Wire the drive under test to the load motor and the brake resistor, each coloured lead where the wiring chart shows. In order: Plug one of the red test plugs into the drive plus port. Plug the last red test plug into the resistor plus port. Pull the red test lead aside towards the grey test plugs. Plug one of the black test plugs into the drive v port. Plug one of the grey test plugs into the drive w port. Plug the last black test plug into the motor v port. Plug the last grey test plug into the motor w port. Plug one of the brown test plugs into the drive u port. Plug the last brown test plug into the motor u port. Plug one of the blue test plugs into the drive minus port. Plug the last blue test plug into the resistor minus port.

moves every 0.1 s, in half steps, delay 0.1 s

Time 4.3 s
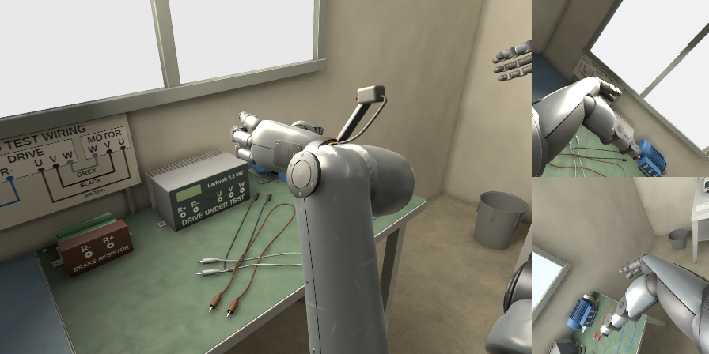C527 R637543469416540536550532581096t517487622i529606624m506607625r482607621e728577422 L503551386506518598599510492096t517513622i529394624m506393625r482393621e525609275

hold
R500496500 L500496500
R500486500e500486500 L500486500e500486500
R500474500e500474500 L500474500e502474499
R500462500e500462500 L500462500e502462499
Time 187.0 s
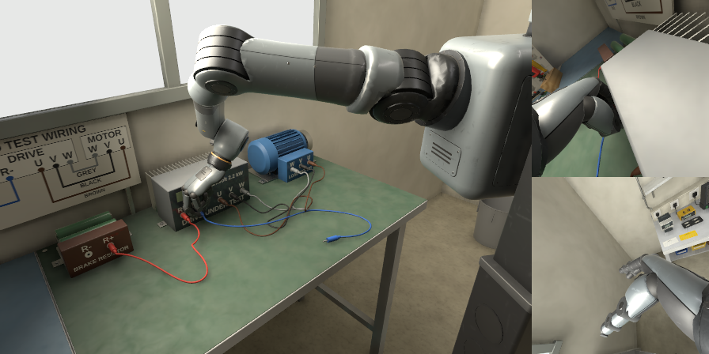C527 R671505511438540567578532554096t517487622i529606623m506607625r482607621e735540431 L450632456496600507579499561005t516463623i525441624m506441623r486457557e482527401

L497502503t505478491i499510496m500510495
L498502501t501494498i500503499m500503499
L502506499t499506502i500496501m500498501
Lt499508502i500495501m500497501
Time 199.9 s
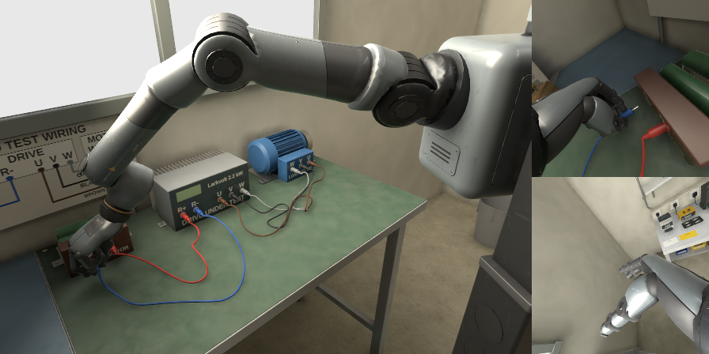C527 R671505511438540567578532554096t517487622i529606623m506607625r482607621e735540431 L401633404493599510577499564006t517463622i525439624m506442624r486457556e484523392

L487498517496500495500
L488498515
L488500513497500499500
L490500512498500501500
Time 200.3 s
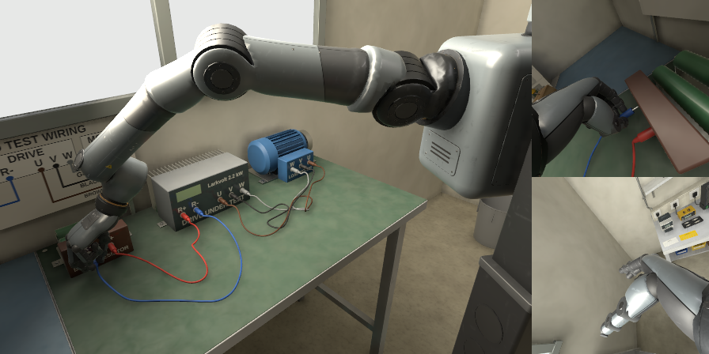C527 R671505511438540567578532554096t517487622i529606623m506607625r482607621e735540431 L399633408496600507577499564006t517463622i525439624m506442624r486457556e483527394

L493500509
L494498506
Lt501491497i500505498m500505498
Lt502490497i500506499
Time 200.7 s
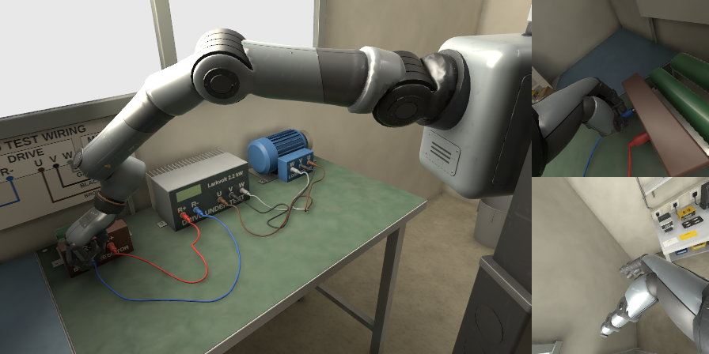C527 R671505511438540567578532554096t517487622i529606623m506607625r482607621e735540432 L398632408496600507577499564000t517458621i525441623m506444623r486457556e482528394

Lt500500501i500501500m500501500r500500501
Lt500503501r500501502
Lt500503501r500501503
Lt500501501i500501500r500501504
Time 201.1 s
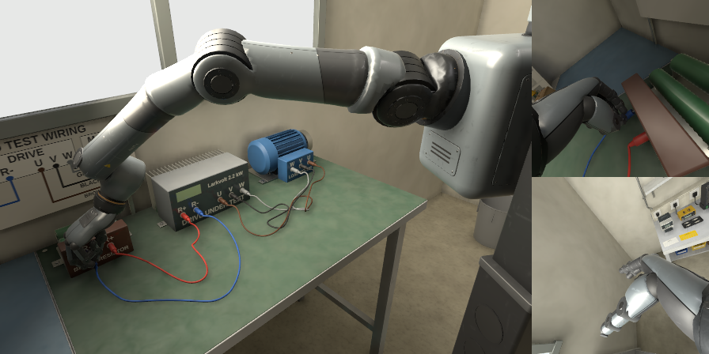C527 R671505511438540567578532554096t517487622i529606623m506607625r482607621e735540432 L398632408496600507577499564000t517458621i525442624m506445623r487458558e482528394

Lr500501502
L500500500t500499500i500501500r500500499
L504500499t500500499i500499500r500499497
L508500493t500501499i500498500m500498500r500499498
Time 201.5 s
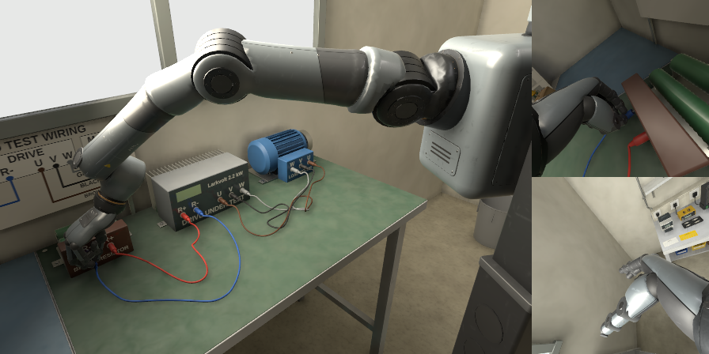C527 R671505511438540567578532553096t517487622i529606623m506607625r482607621e735540431 L398632408495600507577499564000t518458621i525441624m506445623r487458558e483527394

L512500487t500503500i500497500m500497500
L516492479t500504500i500497500m500496500
L519484476t500508501i501494500m500492500r500501501
L522474473t500511502i501492501m500490501r500501505
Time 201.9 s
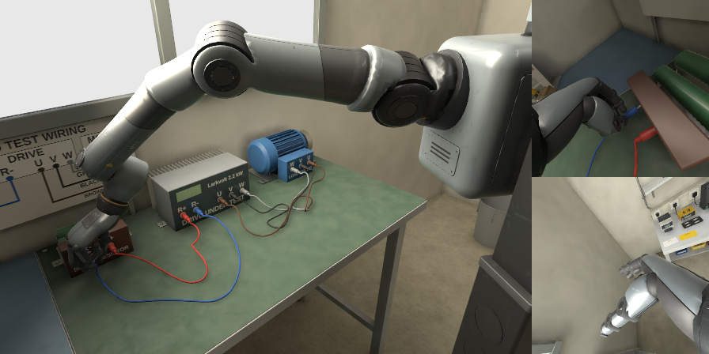C527 R671505511438540567578532553096t517487622i529606623m506607625r482607621e735540431 L401631405495600507577499564007t517462622i525438624m506440623r487458558e484523392

L524470472t499511502i500495501r500502506
L524470472t499508501i500497500r500501506
L523472475i500499500r500501504
L517478481t500503500m500499500r500500503
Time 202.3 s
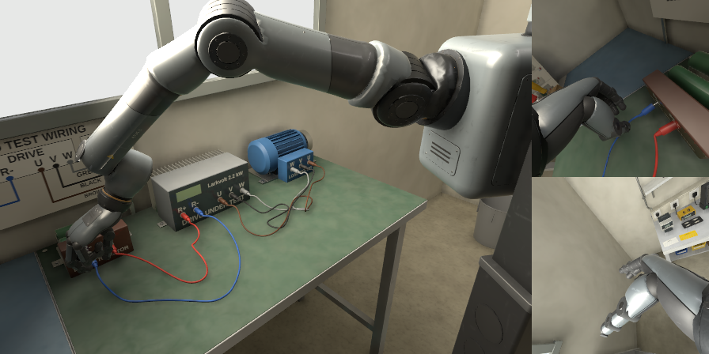C527 R671505511438540567578532553096t517487622i529606623m506607625r482607621e735540431 L406625399495600507577499564024t517473623i525432624m506432624r487460565e487515388

L510486488
L504492494
hold
hold
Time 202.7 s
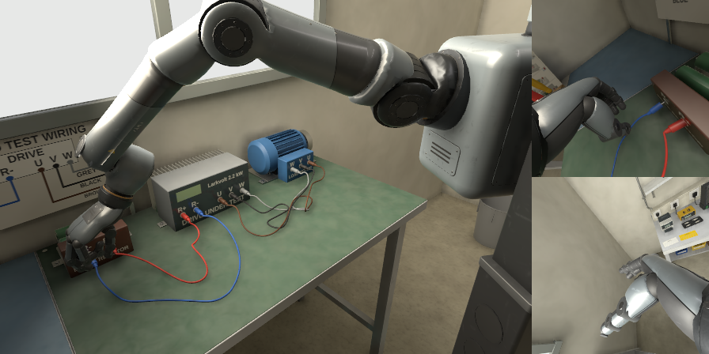C527 R671505511438540567578532554096t517487622i529606623m506607625r482607621e735540431 L407622397495600507577499564027t517475623i525431625m506432624r487460566e488512387

hold
L497502503500496500500t500497500i500501500m500501500
L494506506503490501500t501487497i500506498m500505498r500500498
L490510514503484501500t500497500i500502500m500501500r500500501
L486512520503478501500t501488497i499506499m500506499r500500498
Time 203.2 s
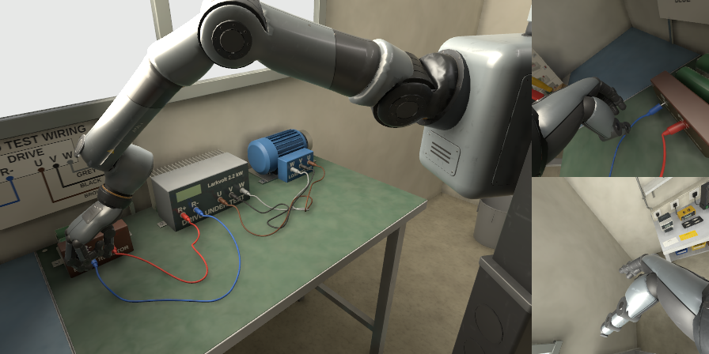C527 R671505511438540567578532554096t517487622i529606623m506607625r482607621e735540431 L407623398495600508573499568017t517468622i525435624m506434623r487460566e487515388

L481514524501472504500t500506501i500498501m500499501r500500501
L480516522502472506500
L483518519503476503500t499508502m500497501
L487522516503480503500
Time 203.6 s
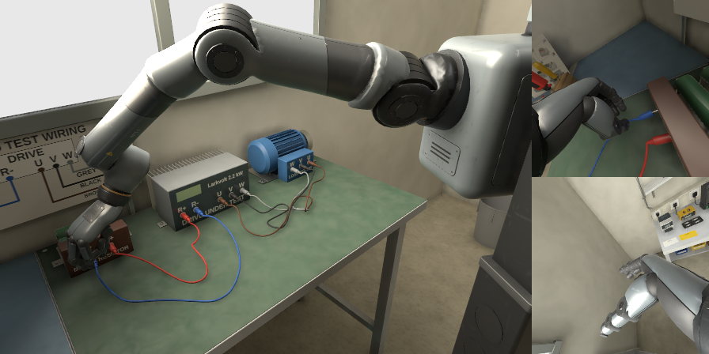C527 R671505511438540567578532554096t517487622i529606623m506607625r482607621e735540431 L403626403491599508559499581020t517471623i525434624m506434624r487460566e484522392

L493526509501488502500
L498530505
L498528501t500499500i500501500m500501500
L498522501501500502500t500497500i500502500m500502500
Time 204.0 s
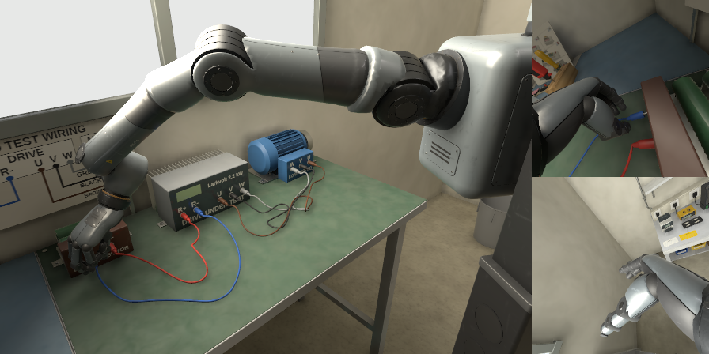C527 R671505511438540567578532554096t517487622i529606623m506607625r482607621e735540431 L401632405490599508553498585023t517473624i525433625m506434624r487460567e482528395

L500512500t500495500i500505500m500505500
L500506500t500495500
Lt500495500i500505500m500505500
Lt500496500i500505500m500505500
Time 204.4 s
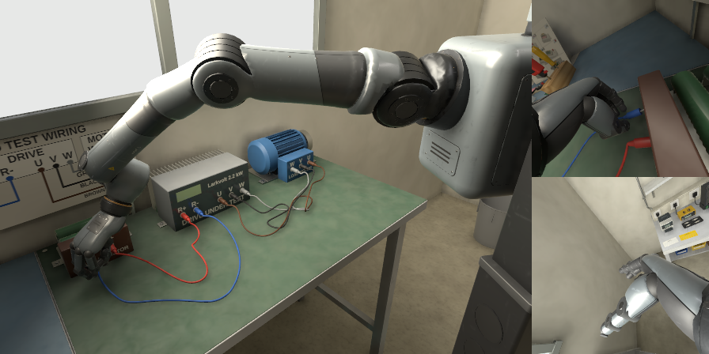C527 R671505511438540567578532554096t517487622i529606623m506607625r482607621e735540431 L401635405489599509553499585013t517468624i525438625m506438624r487460567e482530395

Lt500496500i500505500m500505500
Lt500496500i500505500m500505500
Lt500496500i500505500m500505500
Lt500495500i499505500m500505500
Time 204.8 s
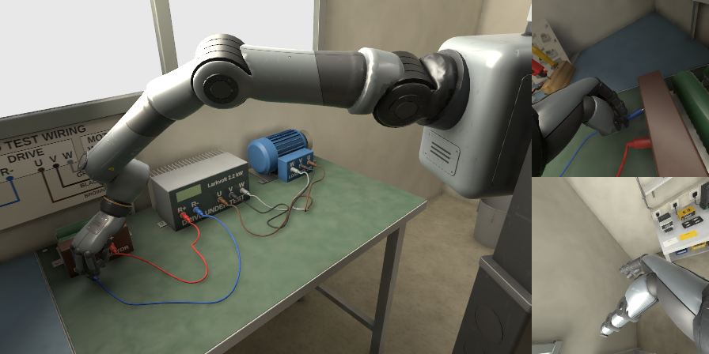C527 R671505511438540567578532554096t517487622i529606623m506607625r482607621e735540431 L401635405489599509553499585003t517463624i524444625m506444625r487460567e482530395

L500498500t500495500i500504500m500504500
Lt500497499i500503499m500502499
L499496503t502486495i499508497m500507497r500500498
L497494503t503475489i499514494m500512494r500500497
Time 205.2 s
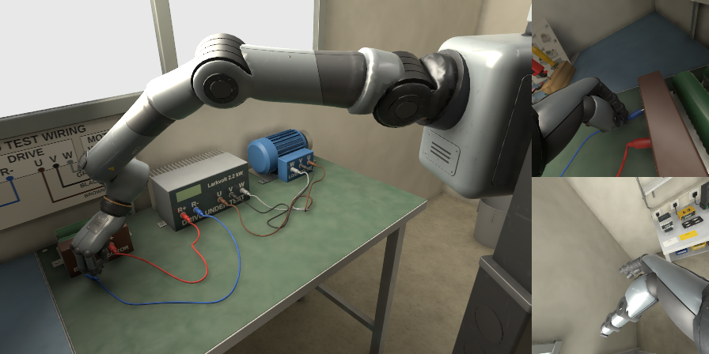C527 R671505511438540567578532554096t517487622i529606623m506607625r482607621e735540431 L401635405489599509553499585000t517459623i524448625m506449624r487460566e482530395

L496494506t502482493i499510496m500509496r500500497
L496494506t502491497i499506498m500503499r500500497
L495496508t501499499i500502499m500499500r500500497
L493496511t500499499i500502499m500499500r500500497
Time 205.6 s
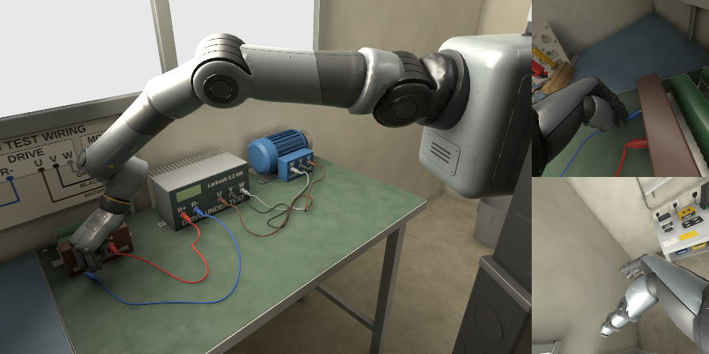C527 R671505511438540567578532554096t517487622i529606623m506607625r482607621e735540431 L400633406489599509553499585000t517457623i524448625m506451624r487460563e482530395

L492498514r500499498
L492498514
L494500513
L493500511501500497500r500500501
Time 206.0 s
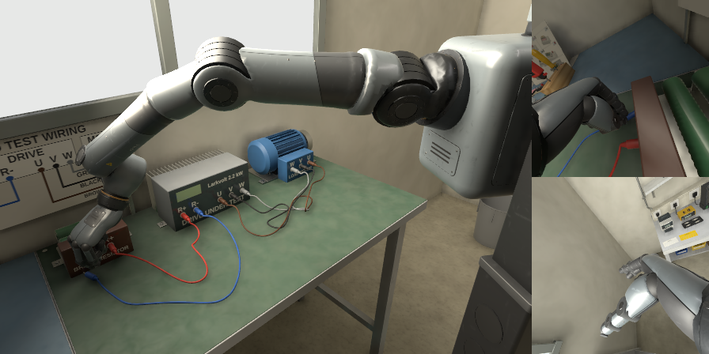C527 R671505511438540567578532554096t517487622i529606623m506607625r482607621e735540431 L398633409489599509553499585000t516459623i524448625m506450624r487459560e482532397

L493500509504500494500
L496500508507500491500
L498500505510500488500m500501500
L499500503510500488500
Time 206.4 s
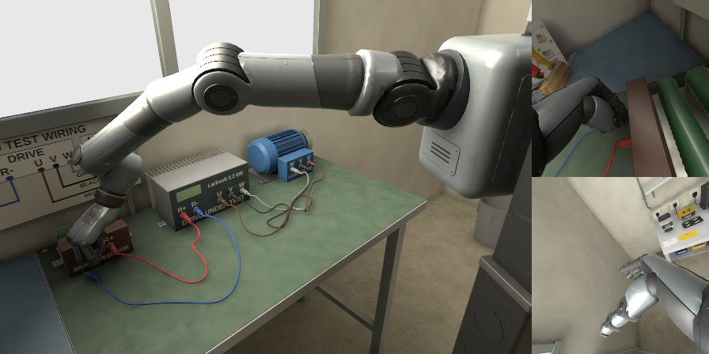C527 R671505511438540567578532554096t517487622i529606623m506607625r482607621e735540431 L397633411495599513552491585000t516459623i524448625m506450624r487459561e481534397

L499500504
hold
L501500502495500508500
L501500502488500515500
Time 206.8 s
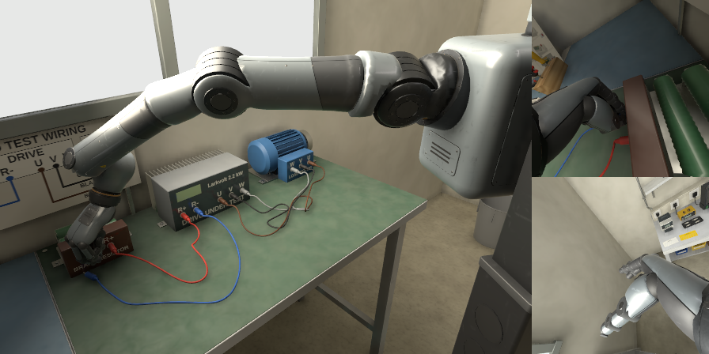C527 R671505511438540567578532554096t517487622i529606623m506607625r482607621e735540431 L397633412496599514552490585000t516459623i524448625m506450624r487459561e481534397

L501498502490500512500
L500498500493498509500
hold
hold
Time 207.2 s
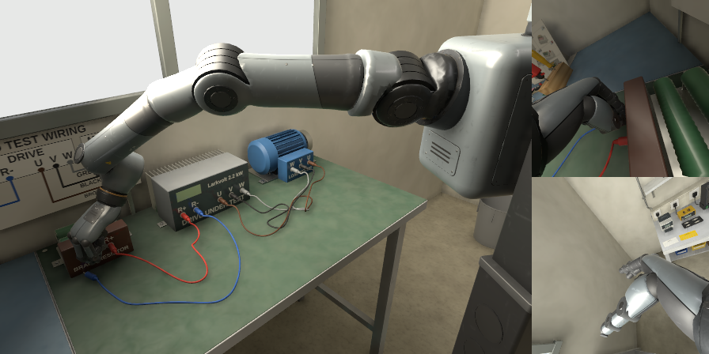C527 R671505511438540567578532553096t517487622i529606623m506607625r482607621e735540431 L397633412489599509552498585000t516459623i524448625m506450624r487459561e481534398

L500500500
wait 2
L503498497t500498500i500501500m500500499
L507498491t500503500i500497500m500496500r500500503
L512496485t500507500i501493500m500491500r500501505
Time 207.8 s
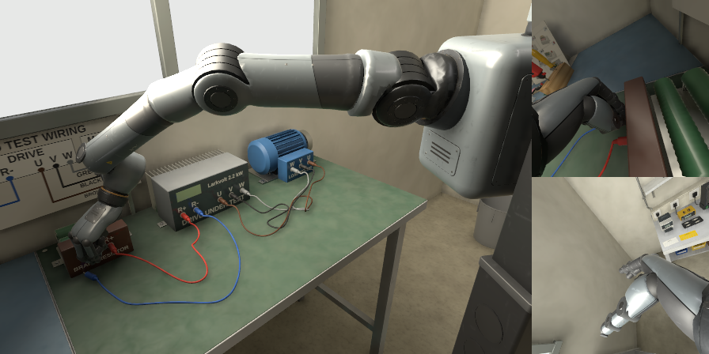C527 R671505511438540567578532554096t517487622i529606623m506607625r482607621e735540431 L398633411489599509552498585000t516459623i524447625m506450624r487459561e482533397

L516496479501500502500t500504500i500496500m500495501r500501505
L513498478506500504500t500507501i501493501m500492501
L510498479511500507500t501510501i501490500m500489501
L505500479516498509500t501511501i501490500m500489500
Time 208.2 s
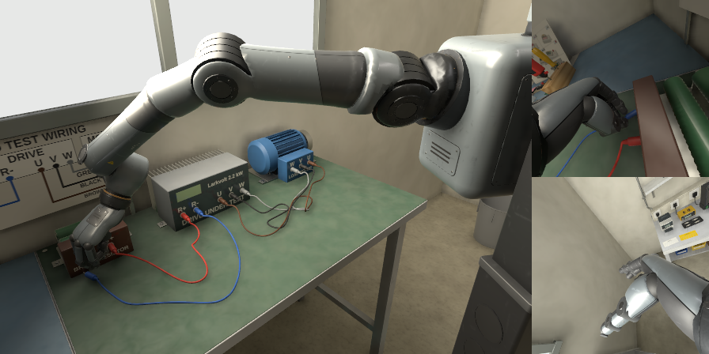C527 R671505511438540567578532554096t517487622i529606623m506607625r482607621e735540431 L400632407486598513552496585012t517468624i525439625m506439625r487460567e483528394

L501502480519498510500
L499502481521498511500t500503500
L498502482519498510500
L500502487514498508500
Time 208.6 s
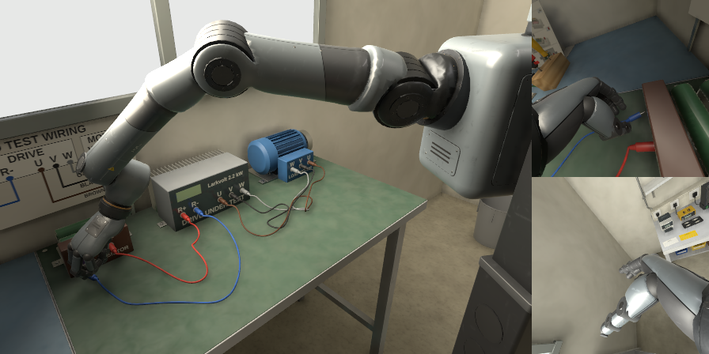C527 R671505511438540567578532554096t517487622i529606623m506607625r482607621e735540431 L400633403478594526552488585026t517474624i525432625m506432625r487460567e484524391

L499500492510498505500
hold
L500500500501500502500
hold
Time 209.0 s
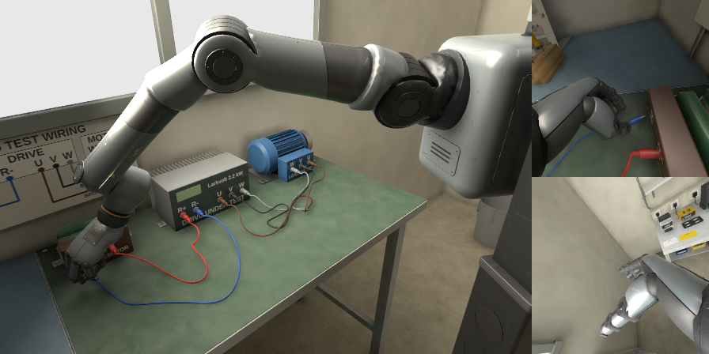C527 R671505511438540567578532554096t517487622i529606623m506607625r482607621e735540431 L400633402476592530551486585026t517474624i525432625m506432625r487460567e484523391

hold
hold
L496502501497500497500t500499500i500502500m500502500
L493504505491500493500
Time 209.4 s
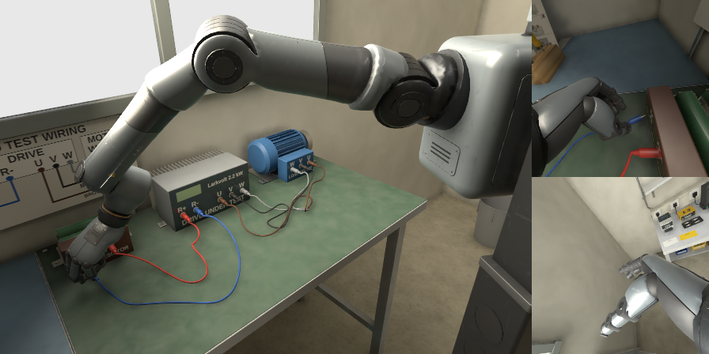C527 R671505511438540567578532554096t517487622i529606623m506607625r482607621e735540431 L400633402476593529551487585026t517474624i525432625m506432625r487460567e484523391

L489508510484502487500
L484510514479502482500
L482514515478500480500
L482516515479500482500e490558538
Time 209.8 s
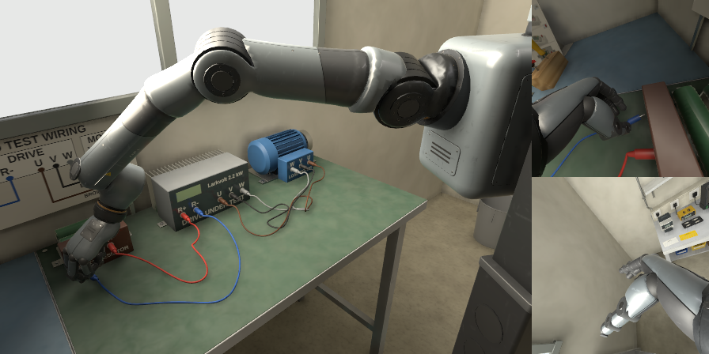C527 R671505511438540567578532554096t517487622i529606623m506607625r482607621e735540431 L397635404486597518551492586023t517474624i525434625m506434625r487460567e482532395

L489522510482502485500
L493524511488502491500t500497500i500502500m500502500
L496528501t500495499i500503499
L498526501t500497500i500502500m500502500
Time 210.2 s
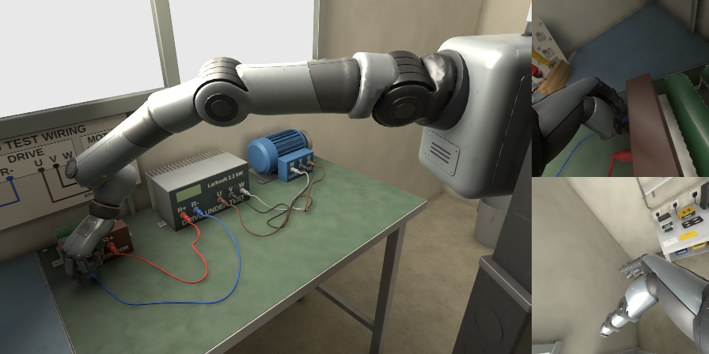C527 R671505511438540567578532553096t517487622i529606623m506607625r482607621e735540431 L395640406495600507551497586020t517471624i525435625m506435625r487460567e481542401

L500520500
L500512500500500500500
L503512501
hold
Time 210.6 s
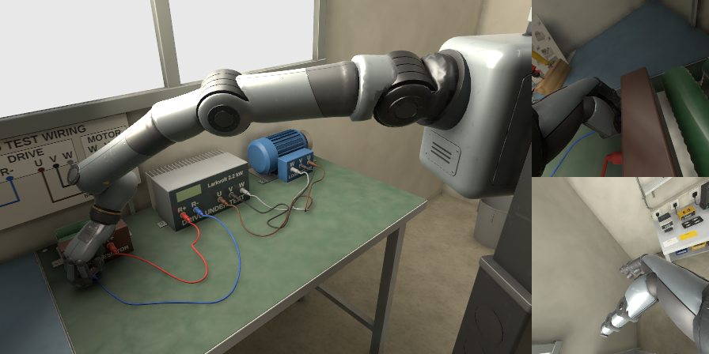C527 R672505511438540567578532554096t517487622i529606623m506607625r482607621e735540431 L395642406495600506551497586017t517470624i525436625m506437624r487460567e481544401

Lt500497500i500503500m500501501
Lt500494500i499506500m500503501
Lm500503501
Lt500494500i499506500m500503501
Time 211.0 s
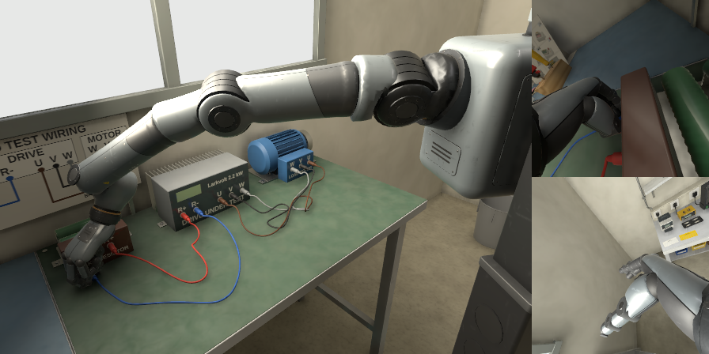C527 R672505511438540567578532554096t517487622i529606623m506607625r482607621e735540432 L395642405495600506551497586011t517467624i525439625m506439624r487460567e481544401

Lt500498499i500502499m500499500
Lt500492497i500504498m500501499r500500499
Lt501487495i499507497m500504498r500500497
Lt502483494i499510497m500506498
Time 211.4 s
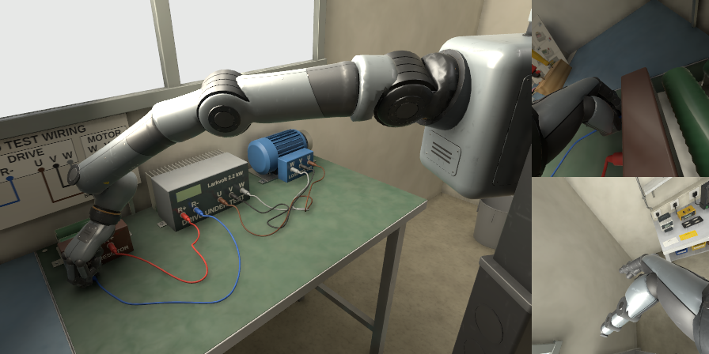C527 R672505511438540567578532554096t517487622i529606623m506607625r482607621e735540432 L395642405495600506551497586008t517465624i525440625m506440623r487460566e481544401

Lt502485495m500507498r500500497
Lr500500497
Lr500500497
Lr500500497
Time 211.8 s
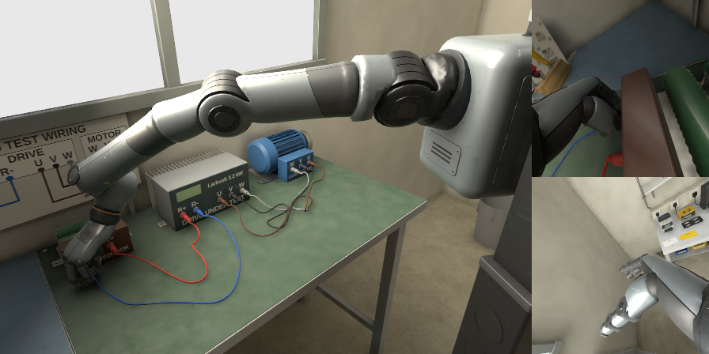C527 R672505511438540567578532554096t517487622i529606623m506607625r482607621e735540431 L395642405494600506551498586007t517464623i525441625m506440624r487460562e481544401

hold
Lr500499497
L505508502
L506504500
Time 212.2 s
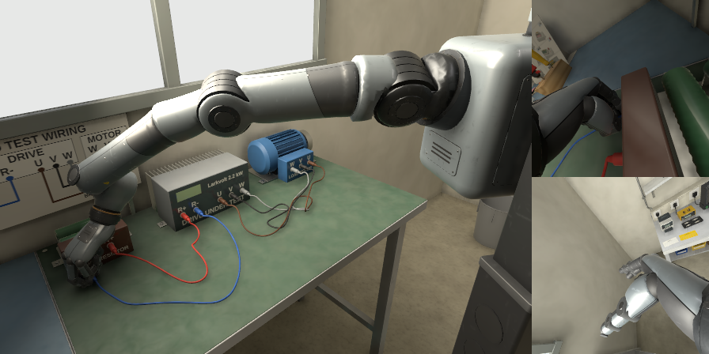C527 R672505511438540567578532554096t517487622i529606623m506607625r482607621e735540431 L395642405495600506551497586007t517464623i525441625m506440624r487459558e481544401

L511496494r500499499
L512484487503502501500
L513466483504506505500
L517454481507514508500r500499499
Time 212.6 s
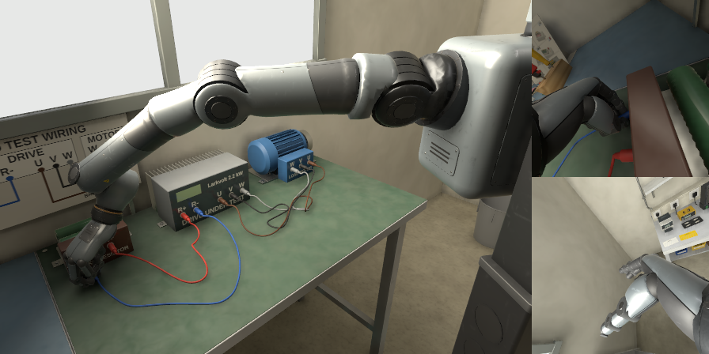C527 R671505511438540567578532553096t517487622i529606623m506607625r482607621e735540431 L397639404494599508553497585007t517464623i525441625m506441624r487458557e481536398

L526446478512524515500
L533448475516530520500
L534468481516532522500
L528494490513528519500
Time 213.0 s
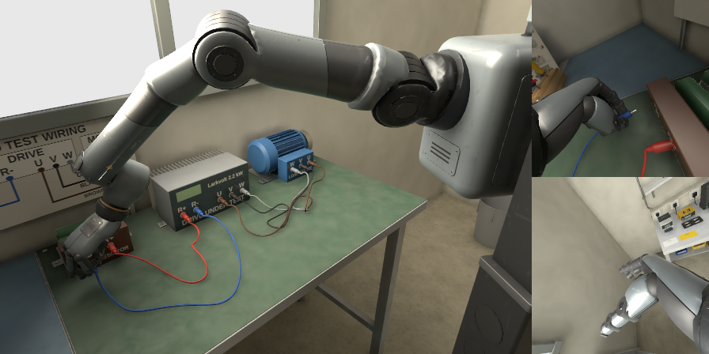C527 R671505511438540567578532554096t517487622i529606623m506607625r482607621e735540431 L403629399483596520569497572007t517464623i525441625m506441624r486457556e486518389

L517510500510520511500
L504514505506512506500
L498510505
L497506503501502502500
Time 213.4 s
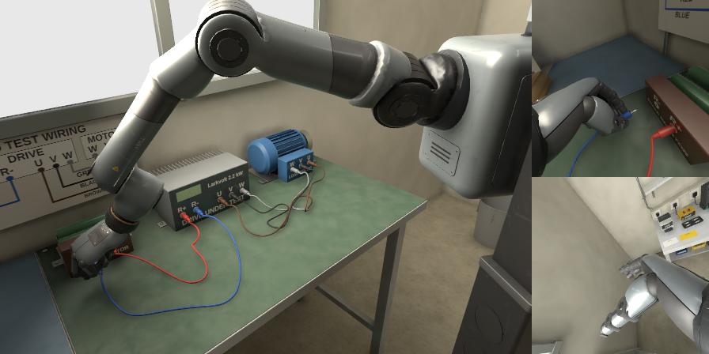C527 R671505511438540567578532554096t517487622i529606623m506607625r482607621e735540431 L404631400479594527576498564007t517464623i525441625m506441624r486457556e486517389

hold
hold
hold
hold
L499500503497500499500
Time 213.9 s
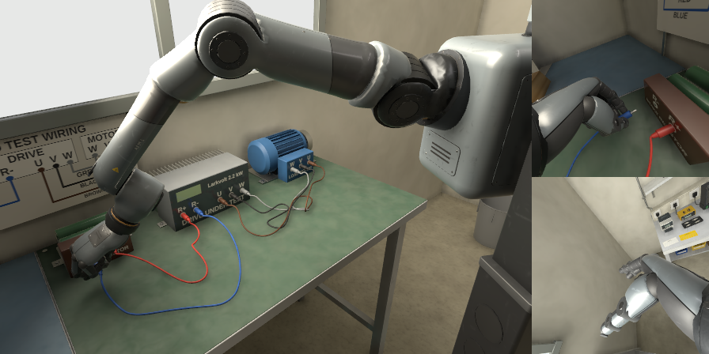C527 R671505511438540567578532554096t517487622i529606623m506607625r482607621e735540431 L404631400479594528577498564007t517464623i525441625m506441624r486457556e486517389

L496502506494498496500
L490502512488496490500
L485502516482496485500
L483502519481498483500
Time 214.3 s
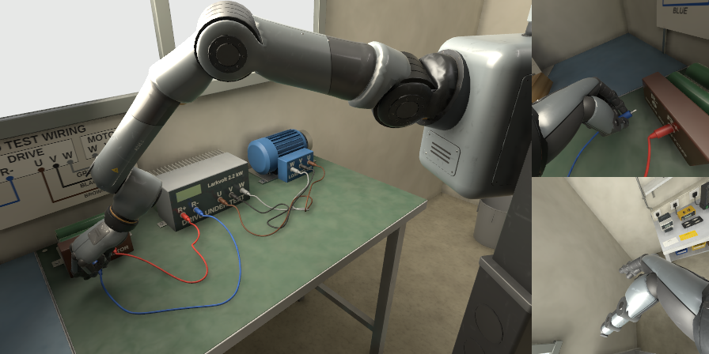C527 R671505511438540567578532554096t517487622i529606623m506607625r482607621e735540431 L403631402485597519575499566007t517464623i525441625m506441624r486457556e485520390

L484504521484498485500
L486502520488498490500
L485500518491498493500
L485498518494500496500
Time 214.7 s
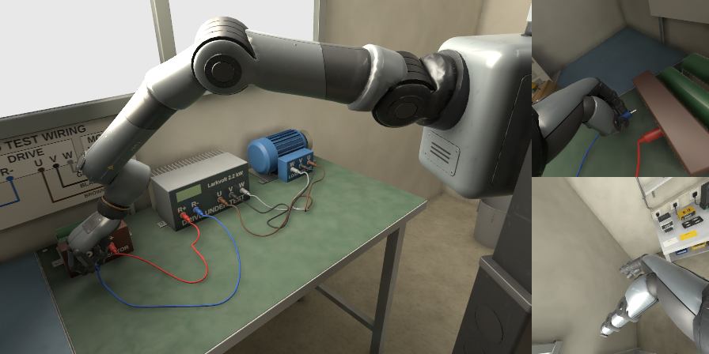C527 R671505511438540567578532554096t517487622i529606623m506607625r482607621e735540431 L400632405493599510574499567007t517464623i525441625m506441624r486457556e483525393

L487500517
L488500513
L491500510500500500500
L492498507
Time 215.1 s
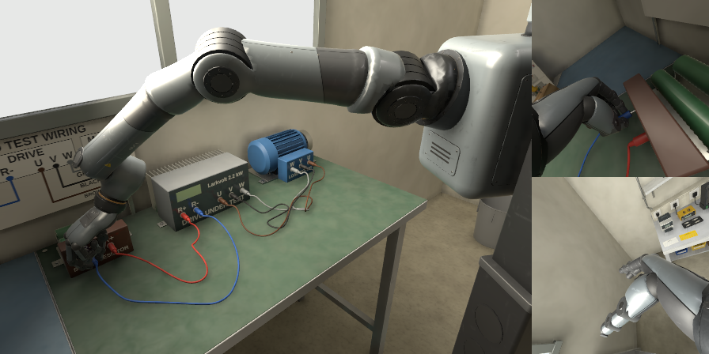C527 R671505511438540567578532554096t517487622i529606623m506607625r482607621e735540431 L397632409495600508574499567007t517464623i525441625m506441624r486457556e482528395

L494498506t503485496m500506497
hold
hold
hold
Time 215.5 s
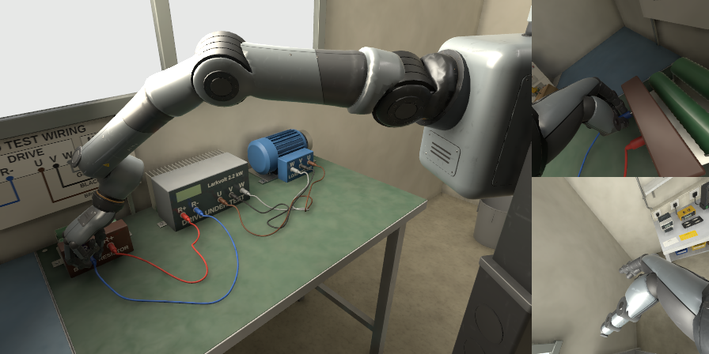C527 R671505511438540567578532554096t517487622i529606623m506607625r482607621e735540432 L397632409495600508574499567007t517464624i525442625m506441624r486457556e482529395

L498500505t504482493i499510496m500508496
L496500506t504478491i499512495m500509495
L493500509
L491500510i499512495m500509496
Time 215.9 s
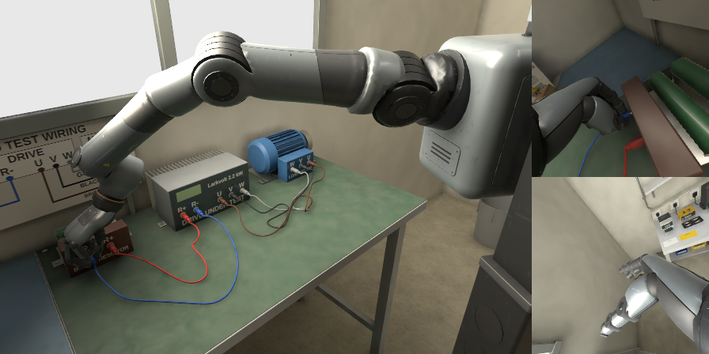C527 R671505511438540567578532554096t517487622i529606623m506607625r482607621e735540432 L397632409495600507574499567006t517464624i524442625m506441623r486457556e482529395

L491500510t505478491
L495500508
hold
hold
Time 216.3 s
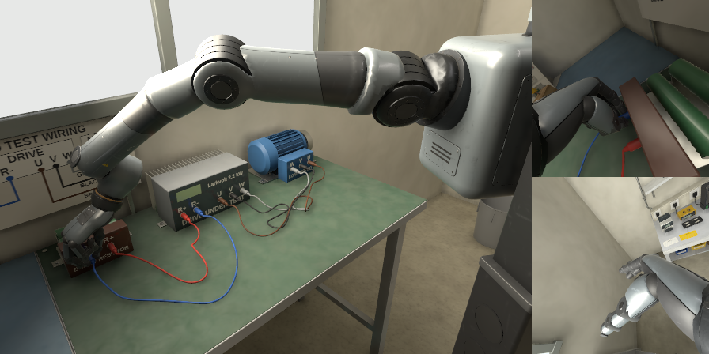C527 R671505511438540567578532554096t517487622i529606623m506607625r482607621e735540432 L396632410495600507574499567006t516464624i524442624m506441623r486457556e482530396

hold
L496500506t506471487i499515494m500513494
L498500505t505477490i499512495m500511495
L499500503t502492498i500504499m500504499
L501500502t500501500i500499500m500499500
